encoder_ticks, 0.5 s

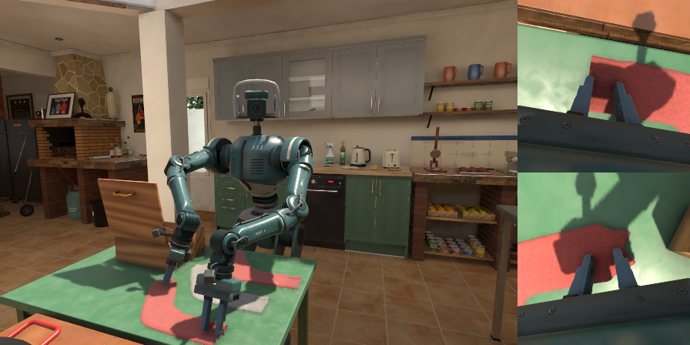R joints 87 -7 -126 56 -94 67 -64, 561 -23 24, 25 -28 -92, -73 -68 1, 29. L joints 56 19 -43 45 37 -70 22, 670 273 20, 33 4 -94, 14 -99 0, 29. Torso joints 418. Base. Camera 1189 751 498, -83 -54 -13, -54 84 -1
3036,1969,612,2680,980,2816,1319,29,2689,2264,1557,2556,2474,1255,2304,29,418,0,0,2048

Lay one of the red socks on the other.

3010,1970,630,2662,953,2820,1313,29,2691,2252,1552,2527,2468,1274,2298,25,419,0,0,2048
